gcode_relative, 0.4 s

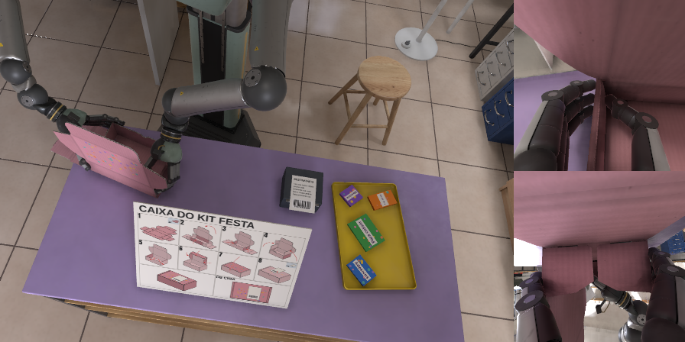R 527 -74 865, -2 84 -54, -100 -3 0, 126, tips 0 -90 136, 23 76 145, 0 79 144, -23 82 141. L 576 143 867, 76 8 -64, 7 -100 -4, 11, tips 0 16 144, 23 -13 146, 0 -13 146, -23 -13 147. Base. Camera 907 505 1899, -44 -10 -89, -41 91 10

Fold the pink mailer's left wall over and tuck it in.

T2 G91 G1 X0.1 Y0.3 Z-7.1 A0.7 B0.1 C0.6 S0.0
T2 M100 (thumb) 0.0 -3.0 -1.4
T2 M100 (index) 0.0 1.4 0.1
T2 M100 (middle) 0.0 1.2 -0.1
T2 M100 (ring) 0.0 1.4 -0.6
